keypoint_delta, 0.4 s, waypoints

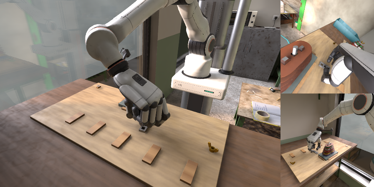R 22 351 446, 0 100 0, 90 0 -44, 14, tips 24 42 155, 24 92 157, 9 62 105, -14 57 94, -30 55 85. Base. Camera 380, 1 47 88, 100 -1 0

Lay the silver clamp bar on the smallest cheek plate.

R501512501496500501504500497t500500500i500500500m500500500r500501500l500501500 B500500500
